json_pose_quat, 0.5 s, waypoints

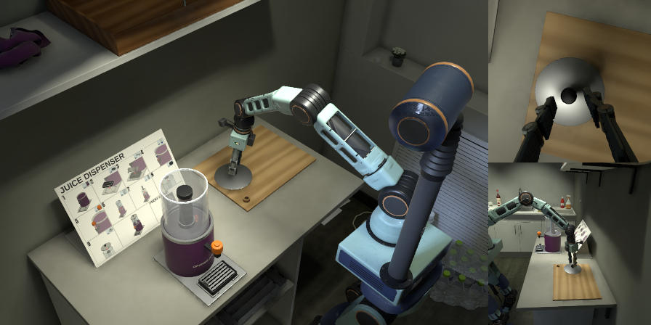R 664 50 879, 12 7 -99, 50 -86 0, 50. Base. Camera -401 1051 2245, 52 -52 -68, -69 -72 2
{"arm": {"position": [0.664, 0.050, 0.879], "rotation": [0.020, -0.963, -0.261, -0.067], "gripper": 0.050}, "base": [0.000, 0.000, 0.000]}

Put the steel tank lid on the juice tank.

{"arm": {"position": [0.667, 0.053, 0.852], "rotation": [0.019, -0.963, -0.261, -0.068]}}
